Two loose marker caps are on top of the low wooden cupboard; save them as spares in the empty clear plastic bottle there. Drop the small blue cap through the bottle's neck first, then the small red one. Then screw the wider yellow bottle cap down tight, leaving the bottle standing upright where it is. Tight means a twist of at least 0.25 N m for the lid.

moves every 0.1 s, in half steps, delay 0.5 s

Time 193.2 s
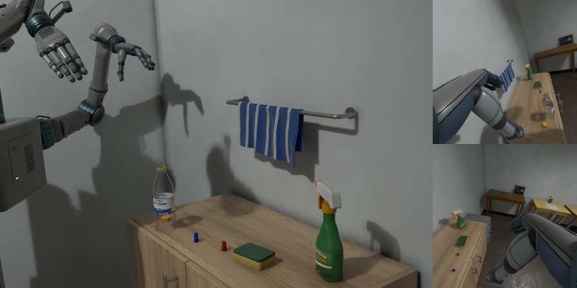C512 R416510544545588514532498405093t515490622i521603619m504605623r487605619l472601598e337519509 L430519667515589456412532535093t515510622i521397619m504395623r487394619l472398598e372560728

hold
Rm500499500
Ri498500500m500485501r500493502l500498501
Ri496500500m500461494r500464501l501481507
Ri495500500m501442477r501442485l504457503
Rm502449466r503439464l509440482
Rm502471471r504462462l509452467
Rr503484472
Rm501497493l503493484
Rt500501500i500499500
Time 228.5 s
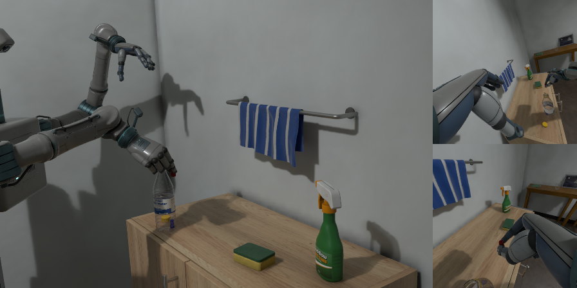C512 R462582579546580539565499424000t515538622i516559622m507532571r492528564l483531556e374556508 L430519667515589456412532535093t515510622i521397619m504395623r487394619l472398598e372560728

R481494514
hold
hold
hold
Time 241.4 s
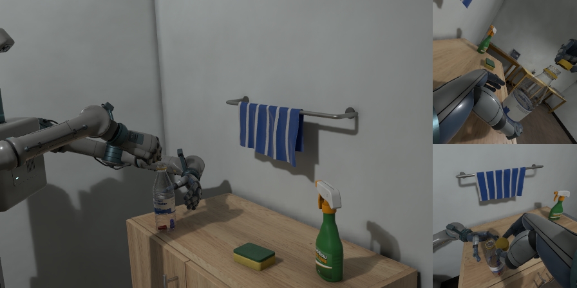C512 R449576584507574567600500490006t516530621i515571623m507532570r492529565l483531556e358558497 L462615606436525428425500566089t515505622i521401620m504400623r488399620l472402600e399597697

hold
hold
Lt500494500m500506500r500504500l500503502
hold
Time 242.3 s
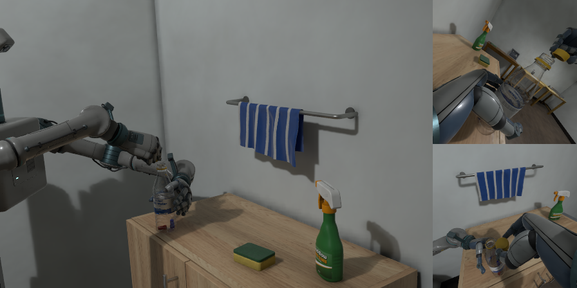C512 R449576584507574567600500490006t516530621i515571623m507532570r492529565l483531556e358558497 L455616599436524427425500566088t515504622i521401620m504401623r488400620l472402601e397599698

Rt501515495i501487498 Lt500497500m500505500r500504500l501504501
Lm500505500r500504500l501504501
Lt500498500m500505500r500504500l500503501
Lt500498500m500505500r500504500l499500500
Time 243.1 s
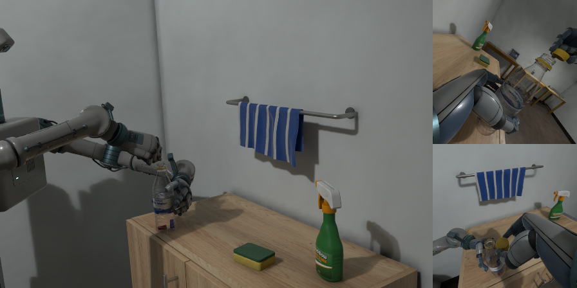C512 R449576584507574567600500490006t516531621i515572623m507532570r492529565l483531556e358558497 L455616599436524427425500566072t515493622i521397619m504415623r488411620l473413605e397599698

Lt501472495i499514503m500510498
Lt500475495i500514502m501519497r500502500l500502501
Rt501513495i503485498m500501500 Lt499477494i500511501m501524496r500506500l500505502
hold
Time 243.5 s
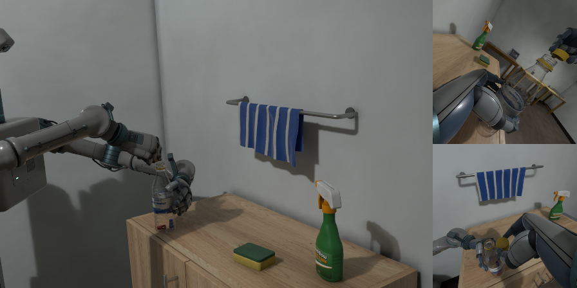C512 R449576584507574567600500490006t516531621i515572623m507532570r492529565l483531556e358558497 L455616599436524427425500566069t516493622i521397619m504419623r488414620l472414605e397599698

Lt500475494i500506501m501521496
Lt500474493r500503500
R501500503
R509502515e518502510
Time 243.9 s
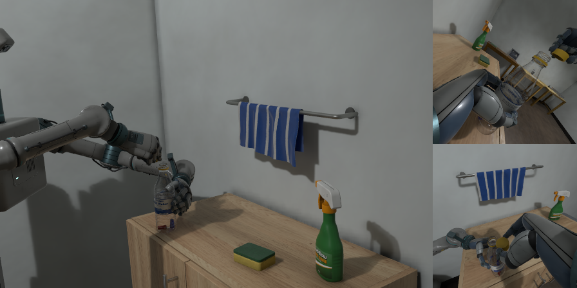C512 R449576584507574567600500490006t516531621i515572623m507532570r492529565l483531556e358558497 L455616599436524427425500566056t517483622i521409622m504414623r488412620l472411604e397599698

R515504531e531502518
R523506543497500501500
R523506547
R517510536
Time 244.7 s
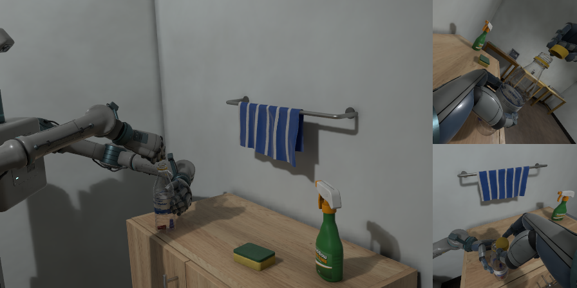C512 R452577590506575566600500491006t515531621i516572623m507533570r492529565l483531556e363558500 L455616598436524427425500566055t517485622i521412623m504417623r488416620l472416606e397599698

hold
hold
R497502501
R496506500503500499500
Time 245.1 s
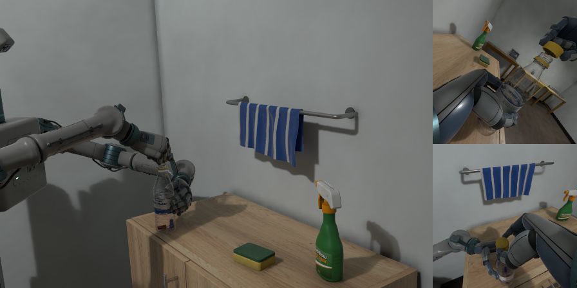C512 R455579596506575566600500491006t515531621i516572623m507533570r492529565l483531556e368558503 L455616598436524427425500566055t516485622i521412623m504417623r488416620l472416606e397599698

R496510498
R499510497t503513495i501485497
R500510500
hold
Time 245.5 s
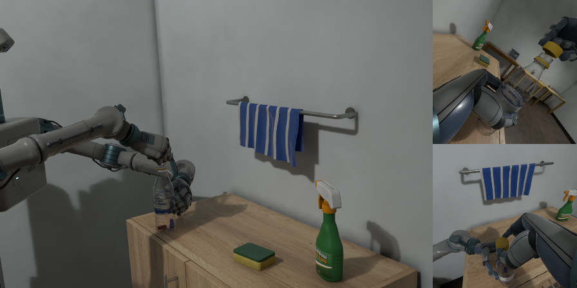C512 R455579596506575566600500491006t515531621i516572623m507533570r492529565l483531556e368558503 L455616599436524427425500566055t516485622i521412623m504417623r488416620l472416606e397599698

R500504500
hold
R500502500
hold
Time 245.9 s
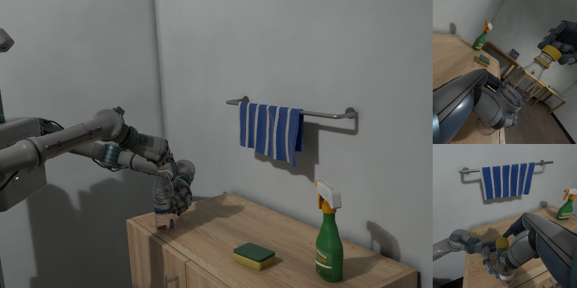C512 R454581596507574567600500491006t516531621i516572623m507533570r492529565l483531556e367559502 L455616598436524427425500566055t516485622i521412623m504417623r488416620l472416606e397599698

hold
R500502500
hold
R500504500
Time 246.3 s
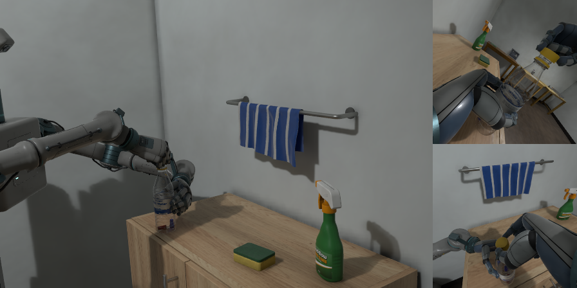C512 R454582596507574567600500491006t517531621i516571623m507533570r492529565l483531556e367559502 L455616599436524427425500566055t516485622i521412623m504417623r488416620l472416606e397599698

hold
R500502500t500514495i501486498
R500502500
hold
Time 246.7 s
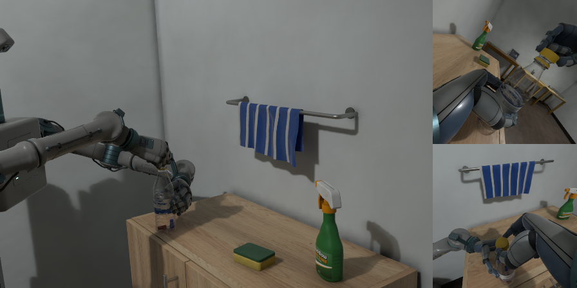C512 R454582596506574567600500491006t517531621i516571623m507533570r492529565l483531556e367559502 L455616599436524427425500566055t515485622i521413623m504417623r488416620l472416606e397599698

hold
R500502500500502500500
R500504500500512500500
R497502501499526502500
R497502503499534502500
R497502503498538499500
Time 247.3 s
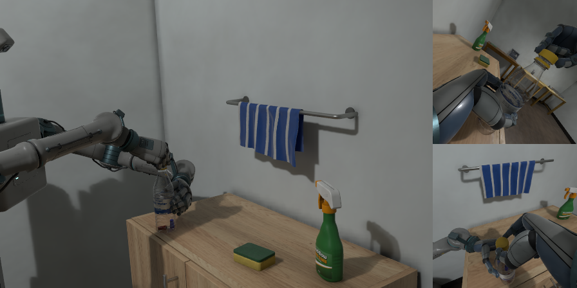C512 R454582596507574567600500491006t517531621i515572623m507533570r492529565l483531556e367559502 L455616599436524427425500566055t515485622i521413623m504417623r488416620l472416606e397599698

R497502503498538499500
R496502505500538500500
R498502505500540500500
R498502505500540500500
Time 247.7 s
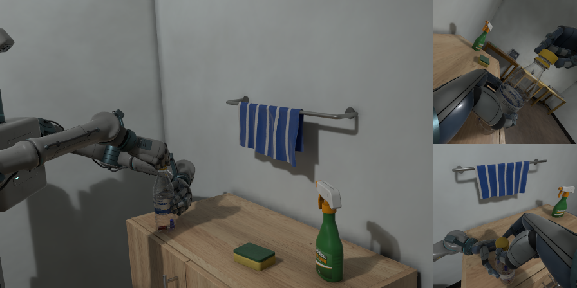C512 R454583596513574566598500481006t516531620i516572623m507533570r492529565l483531556e367558502 L455616598436524427425500566055t515485622i521413623m504417623r488416620l472416606e397599698

R498502505499538502500
R496502505499538502500
R498502504498530499500
R499502502498518499500
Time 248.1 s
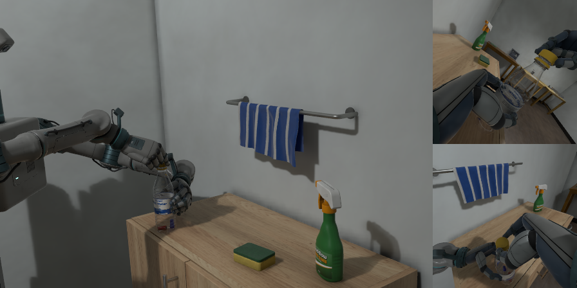C512 R454583596531574560589500454006t516531620i516572623m507533570r492529565l483531556e369553505 L455616598436524427425500566055t515485622i521413623m504417623r488416620l472416606e397599698

R499502502499514502500t501510497i501487498
R499502502499512502500t501512496i501486497
R501502503500512500500t501513496i501485497
R501502503500514500500 Lt501473493i499504500r501503500
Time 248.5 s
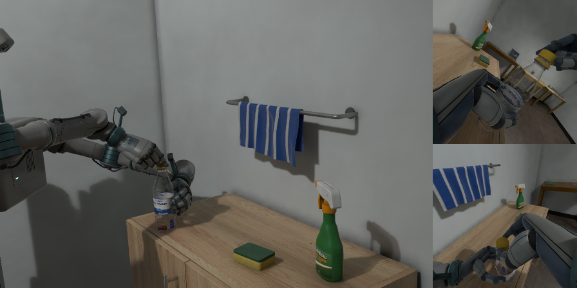C512 R453583596547574549572500430006t516531620i516572623m507533570r492529565l483531556e375546513 L455616598436524427425500566055t515485622i521413623m504417623r488416620l472416606e397599698

R498502504500522500500t501508498i501490499
R498502504499532502500t500506498i501492499
R499502506499538502500t500508498i501490499
R499502506498540499500t501509497i502488498
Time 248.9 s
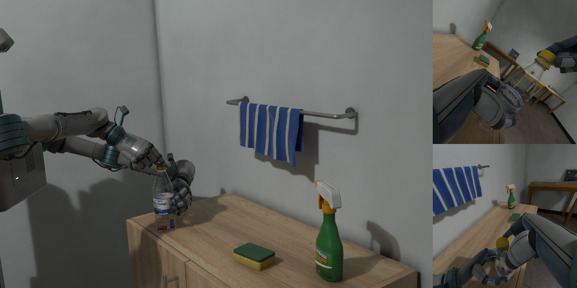C512 R453583597552574542563500422006t516531620i515572623m507533570r492529565l483531556e377543517 L455616598436524427425500566055t515485622i521413623m504417623r488416620l472416606e397599698

R499502506498538499500t501511497i502486498
R499504506499538502500t501513496i502485497
R499502506499540502500t501511497i501487498
R499502506500540500500t501513496i501486498
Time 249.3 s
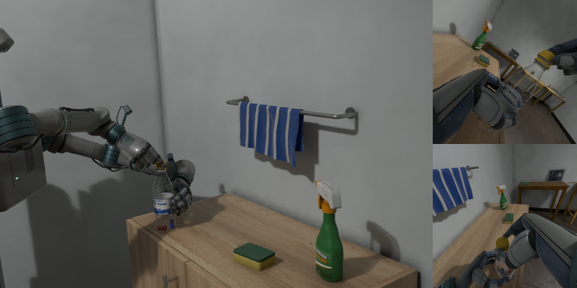C512 R453583597559574533549500413007t516531621i515572623m507533570r492529565l483531556e380539524 L455616598436524427425500566055t515485622i520413623m504417623r488416620l472416606e397599698

R501502507500538500500
R502502505499538502500i501485497
R502502505499538502500
R502502505500534500500
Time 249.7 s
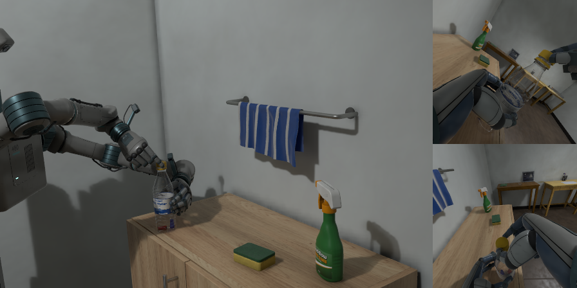C512 R453583597566574514522500402006t516531621i516571623m507533570r492529565l483531556e384533538 L455616599436524427425500566055t515485622i520414623m504417623r488416620l472416606e397599698

R501502503500526500500
R502502501500518500500
R502502501500510500500
hold
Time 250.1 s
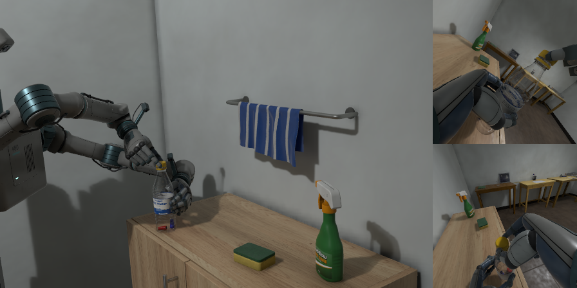C512 R454583598567574494492500400006t516531621i516571623m507533570r492529565l483531556e386531553 L455616599436524427425500566055t515485622i520414623m504417623r488416620l472416606e397599698

hold
R500500500t500510496i501489498
Rt500504499i500496500r500500499
Rt500499500i500501500r500499500
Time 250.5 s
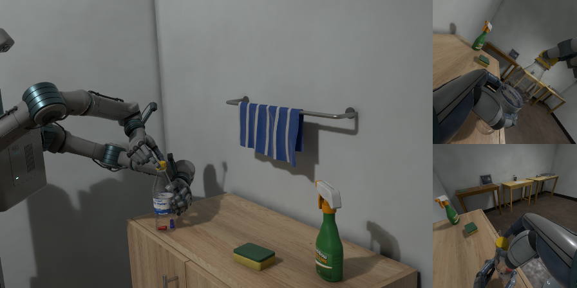C512 R454583598564574481471500404006t517531621i516571623m507533570r492529565l483531556e386531562 L455616599436524427425501566055t515485622i520414623m504417623r488416620l472416606e397600698

Rt500497500i500502500r499500500
Rt500495500i500504500r500500499
Rt499486501i500509500m500501507r500500503l500500502 Lt502473493i500502500r499503500
Ri500508500m500502509r500502509l500499506
Ri500503500m499502509l499500510
Rt499497500m499502508r499502508l500500510
R500500500499494502500m499502507r500502505l500502507
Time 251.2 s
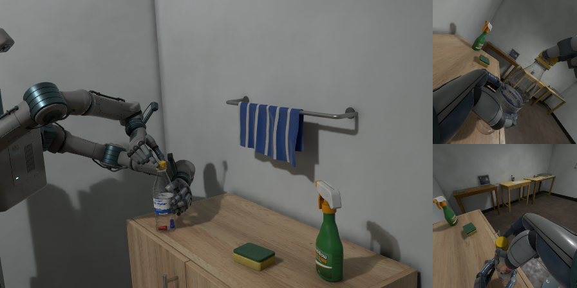C512 R454583598564574480470500405009t517529621i516574623m507533570r492528565l483531556e386531563 L455616599436524427425501566055t515485622i520414623m504417623r488416620l472416606e397600698

R498498499497488503500m500501503r500501503l500501502 Lt499474493
R496496498496480505500t500499500m500501503l500501502
R494494499495472507500l500501502
R494492499495468507500l500501503
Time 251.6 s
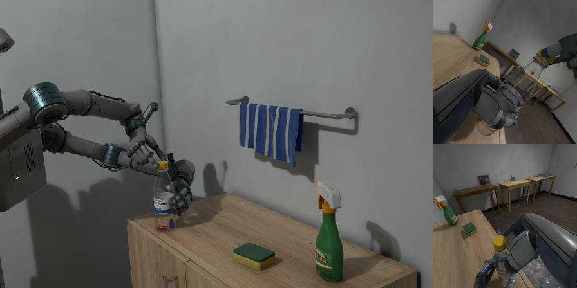C512 R454583598564574480470500405027t516516622i516581623m507534578r492530572l483531562e386531563 L455616599436524427425500566055t517485622i520413623m504416623r487416620l472416606e397599698

R495490498494466508500m500500502
R495490498494464508500 Lt498474494i501503501
R496490500494464508500
R496492498494464508500
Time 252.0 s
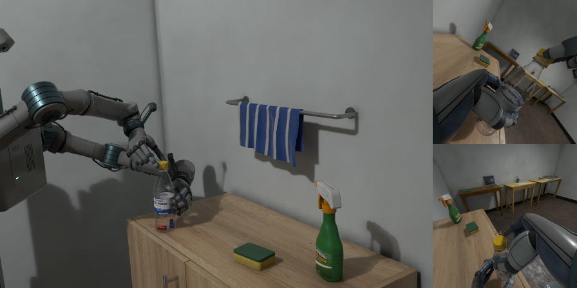C512 R453583598564575484479497402028t515515622i516581623m506536584r492531577l482532568e386530560 L455616599436524427425500566055t517485622i520413623m504416623r487416620l472416606e397599698

R496492498494462508500
R497492497494464508500
R501494494493464510500
R502496495493464510500
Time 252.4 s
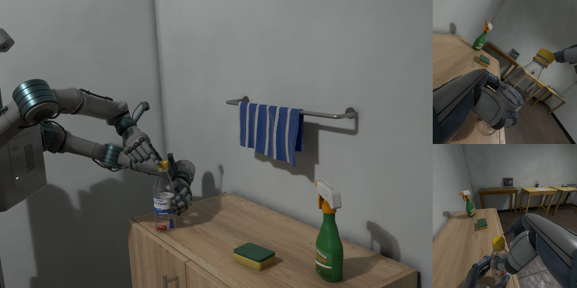C512 R452581598562579497505492400028t515515622i516580623m506536587r492531578l482532570e383528551 L455616599436524427425500566055t517485622i520413623m504416624r487416620l472416606e397599698

R502496495494464508500
R503496493494464508500 Lt498473493
R505496489494462508500e488526447
R507498490496462509500
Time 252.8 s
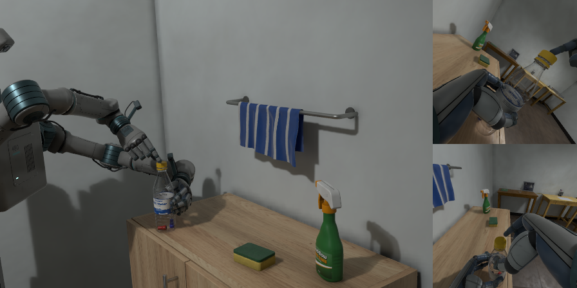C512 R451579598556583509532488406028t515515622i516580623m506536587r492531578l482532570e381527541 L455616599436524427425500566055t516485622i521412623m504417624r487416620l472416606e397599698

R507500488496464509500
R507498488494464508500
R507498490494464508500
R508498491494464508500
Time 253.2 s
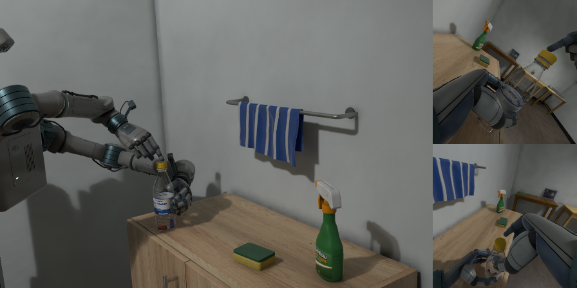C512 R451578597546587519558487419028t515515622i516580623m506536587r492531578l482532570e378530531 L455616599436524427425500566055t516485622i521412623m504417624r487416620l472416606e397599698

R508498491494464508500
R509500489494464508500
R508498491494464508500
R508498491494464508500
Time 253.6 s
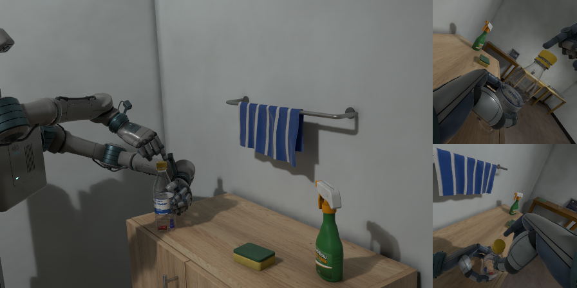C512 R452578595533591526579488440028t515515622i516580623m506536587r492531578l482532570e375535521 L455616599436524427425500566055t516485622i521412623m504417624r487416620l472416606e397599698

R507500490496464509500
R506498492496466509500
R508498492495468507500
R507500494496476505500
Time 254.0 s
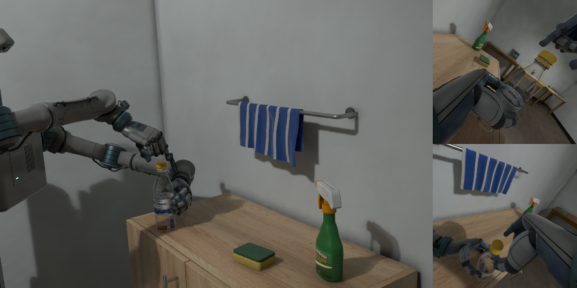C512 R453578593520594528593492464028t515515622i516580623m506536587r492531578l482532570e373539515 L455616599436524427425500566055t516485622i521412623m504417624r487416620l472416606e397599698

R504500495498482504500
hold
R500500500499498502500
hold
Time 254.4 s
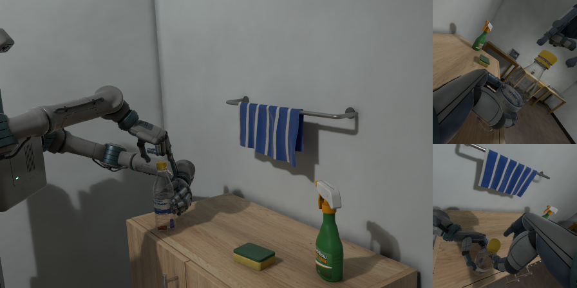C512 R454578592505596528599497490028t515515622i516580623m506536587r492531578l482532570e372542512 L455616598436524427425500566055t516485622i521412623m504417624r487416620l472416606e397599698

R500500500500500500500
hold
Rt500498501i500503500m500502503
Rt500491501i502510499m499511517
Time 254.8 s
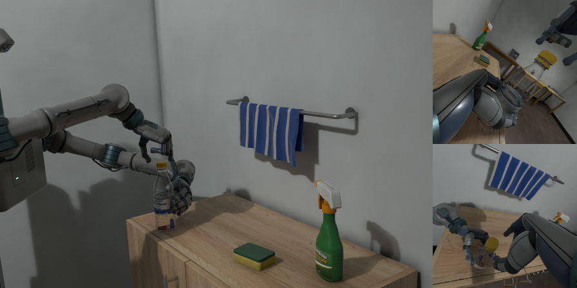C512 R455578591499597526600500504028t515515622i516580623m506536587r492531578l482532570e372544512 L455616599436524427425500566055t516485622i521412623m504417624r487416620l472416606e397599698

Rt500482501i505517498m498536533
Rt500479499i504519496m501558531
Rt500484499i502514497m502550518
Ri504507498m500532504
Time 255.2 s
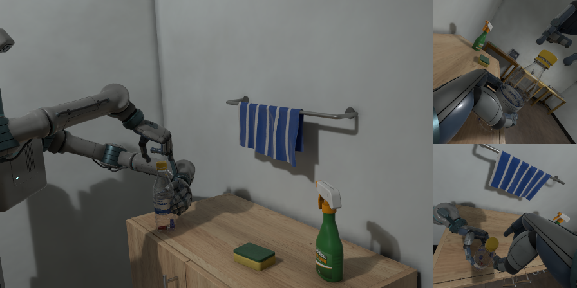C512 R455578591499597526600500504028t515515622i516580623m506536587r492531578l482532570e373544512 L455616599436524427425500566055t516485622i521412623m504417624r487416620l472416606e397599698

Rm500517500
hold
Rt500504500i501496502m500495500
R500506504t500512500i500489503m500489499
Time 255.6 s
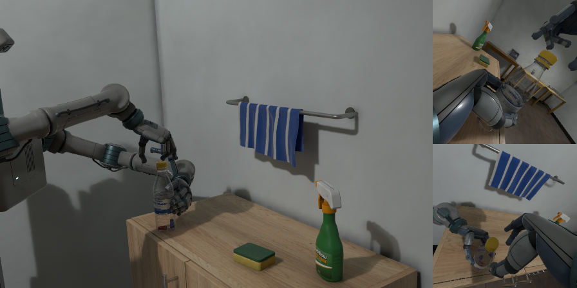C512 R455578591499597526600500504069t515499623i520597621m506569619r492531578l482532570e373544512 L455616599436524427425500566055t516485622i521412623m504417624r487416620l472416606e397599698

R500512511i500489503
R501514513t500511500i500490503m500489500
R501512513t500511500i500491501m500488500
R499512513t500511500i500489501m500488500
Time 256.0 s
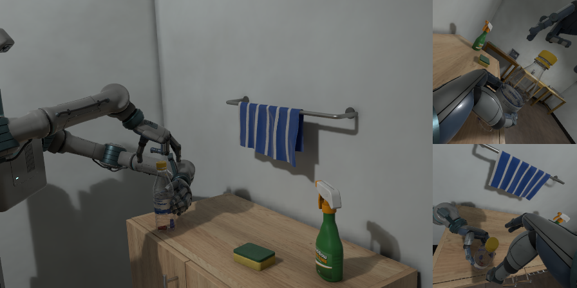C512 R455578591499597526600500504093t515490622i524604619m506604623r492531578l482532570e373544512 L455616599436524427425500566055t516485622i521412623m504417624r487416620l472416606e397599698

R499512513t500509500i500487500m500489500 Lt498474493i499503500m501520495r501503500
R501514513t500506500i500495500m500495500
R501514513t500505500i500497500m500496500
Rt500502500i500499500m500499500
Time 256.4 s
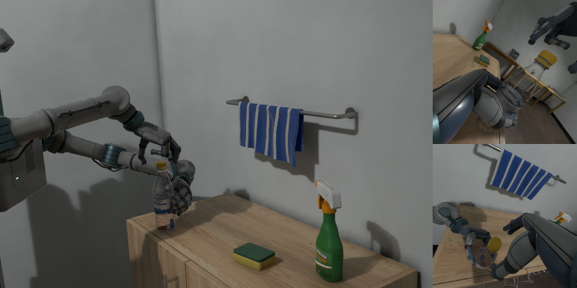C512 R455580592499597526600500504075t515502622i524592622m506592623r492531578l482532570e373544513 L455616599436524427425500566055t516485622i521412623m504417624r487416620l472416606e397599698

R499504502t500499499i500495499m500496499r500500499l500500499
Rt500498500i500498500m500499500r499500500l500500501
Rt500501500m500499500l500500501
Rm500501500
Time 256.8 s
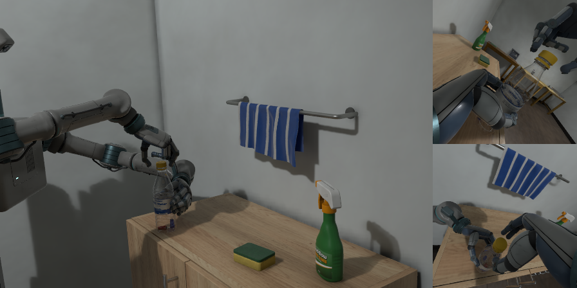C512 R455582595499597526600500504050t515514622i524579623m506578623r492531578l482532570e375545514 L455616599436524427425500566055t515485622i520412623m504417623r488416620l472416606e397599698

R501498498t500504499i500498500m500499500r500500499l501500500
R502498495t500509498i499495499m500496499r501499496l501500498
Rt500502500i500501500m500501500r501500499l501500500
Ri500502500
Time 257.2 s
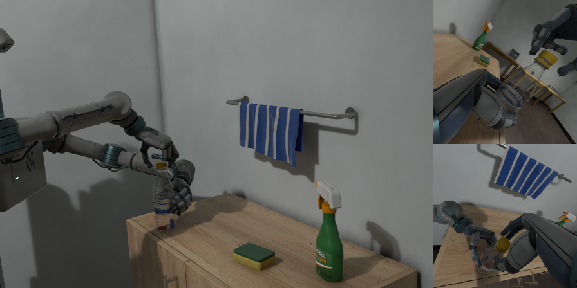C512 R455583596499597526600500504046t515515622i524576623m506575622r491531578l482532570e375545514 L455616599436524427425500566055t515485622i520412623m504417623r488416620l472416606e397599698

Rr500500501
hold
Rt500505500i500496500m500496500
hold
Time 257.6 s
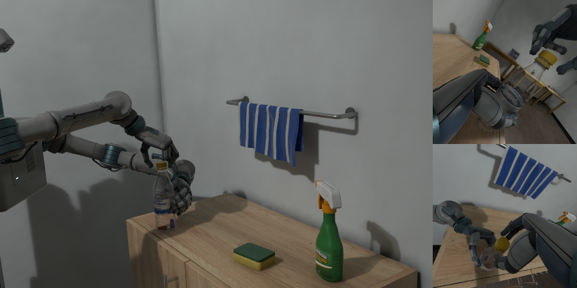C512 R455583596499597526600500504040t515519621i524575623m506575623r491531578l482532570e375545514 L455616599436524427425500566055t515485622i520412623m504417623r488416620l472416606e397599698

Rt500505500i500496500m500496500
Rt500504500i500496500m500496500
Rt500504500i500496500m500496500
Rt500504500i500496500m500496500
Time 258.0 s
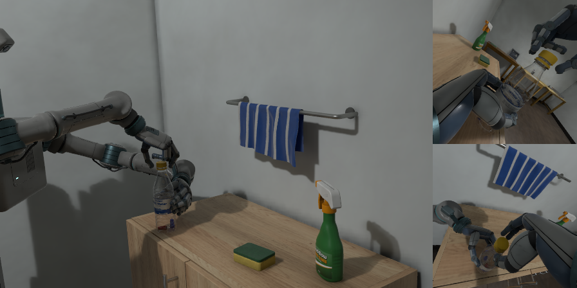C512 R455583596499597526600500504042t515519622i524576623m506576623r492531578l482532570e375545514 L455616599436524427425500566055t515485622i520412623m504417623r488416620l472416606e397599698

Rt500504500i500496500m500496500
Rt500499500i500501500m500496500
Rt500501499i500499500m501500500
Rt501517495i499492499m500494498r500500498l500500499
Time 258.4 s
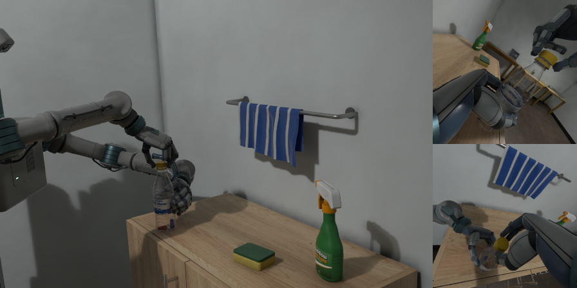C512 R455583596499597526600500504030t515525622i524571623m506571623r492531578l482532570e375545514 L455616599436524427425500566055t515485622i520412623m504417623r488416620l472416606e397599698

Rt503532486i498483496m499486494r500499496l501499497
Rt503531487i498483496m499485494l502499496
Rt503531486i498482495m499484493r500499496l502499496
R500500500500512500500i498481495r500499496l502500496e503500503
R500500500500526500500t504532485m500484493r500499496l501499496
R499500502500536500500t504533484r500499496l501499496
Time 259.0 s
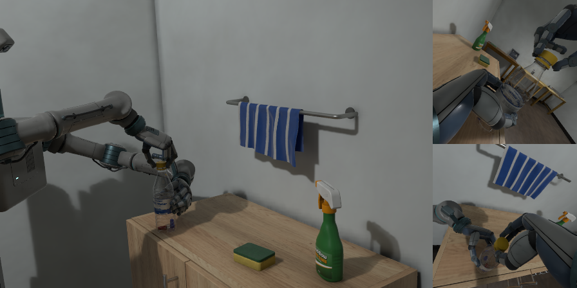C512 R455583595499597526600500504026t516527622i524568623m506567623r492531578l482532570e375545514 L455616599436524427425500566055t515485622i520412623m504417623r488416620l472416606e397599698

R498500504500544500500t506534484m500483493r500499496l500499496
R497500503500550500500t506534483i496481494r500499496 Lt499474494i501503500m500520495
R497500503498556499500t507537482i496479494m500481492r500499496
R497500503497560501500t507540478i496477492m500479490r500499496l501501499
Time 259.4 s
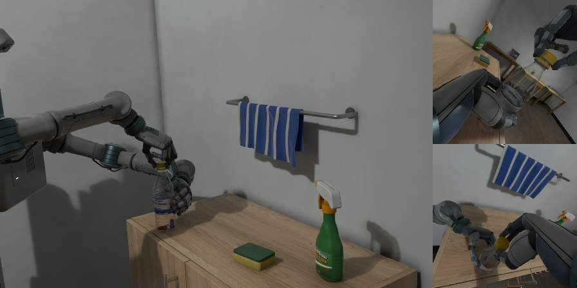C512 R455583595500597526600500501023t515529622i524567623m505566622r492530574l483531565e375545514 L455616598436524427425500566055t515485622i520412623m504417623r488416620l472416606e397599698

R498500504499560502500t508540477r500500496l501501499
R498500504500560500500l500501499
R498500505498560499500l500501499e520478565
R496500505497560501500
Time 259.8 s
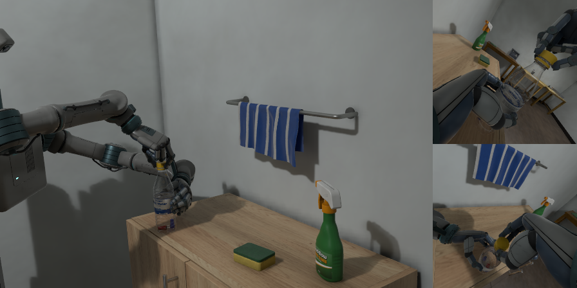C512 R455583596508596525595501469022t514529622i525567623m505566622r492529569l483530560e377540519 L455616599436524427425500566055t515485622i520412623m504417623r488416620l472416606e397599698

R498502504497560501500r500500497
R498500504497560501500
R498500504499560502500
R498502504500560500500t509540477i494477492m497478489
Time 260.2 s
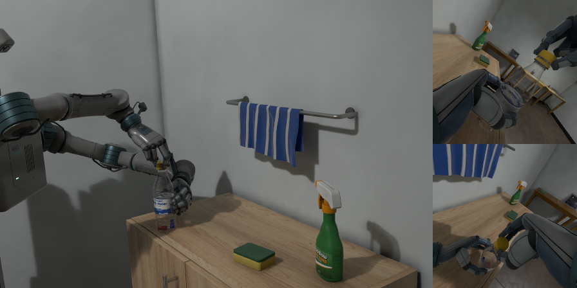C512 R455583596517596520572501431022t514529622i526566623m508567622r492528566l484531558e380532531 L455616599436524427425500566055t515485622i521413623m504417623r488416620l472416606e397600698

R500502504498556499500
R500500504497548501500
R500500504499536502500
R499500502500524500500m497480491
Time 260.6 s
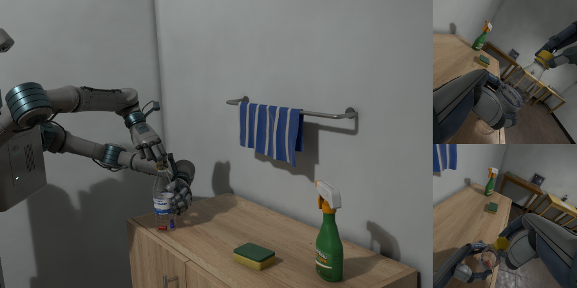C512 R454583596524597509534501406022t514530621i526566623m508567622r492528564l483531556e383529546 L455616598436524427425500566055t515485622i521413623m504416623r488416620l472416606e397599698

R500500500500516500500
R500500500500510500500
Rt501541477i499475492m501483492 Lt501473494r499503500
hold
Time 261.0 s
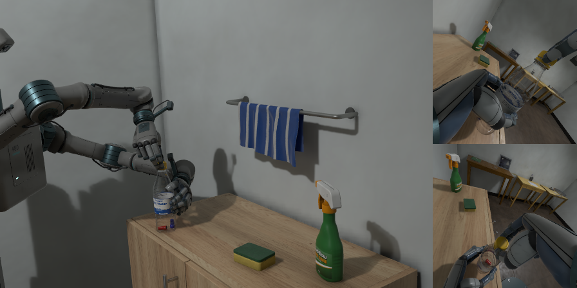C512 R454583597525597498493500400023t519529622i522568623m508565622r492528564l483531556e385529561 L455616599436524427425500566055t515485622i521413623m504417623r488416620l472416606e397599698

hold
Rt499525490i500486496m500491496r500500499
Rt500503500i500499500m499499500r500500499
Rt500498500i499502500m499501500r499500500
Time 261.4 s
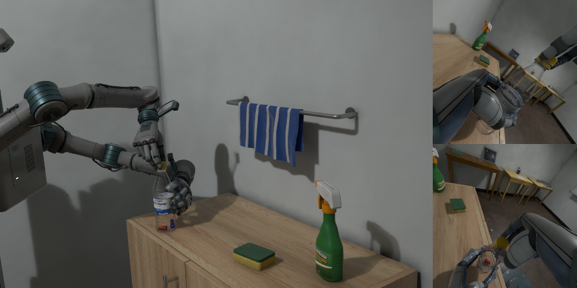C512 R454583597525597495479500402021t521529622i521568623m504563621r492528564l483531556e386530566 L455616599436524427425500566055t515485622i521413623m504417623r488416620l472416606e397599698

Rt500497499i499504500m499503500r499500500
Rt499490499i499509500m500509500r500500503l500500502
Rt496488499i501512499m501514500r500500505l499500505
Rt496493500i502506500m501509501r500502509l500500510
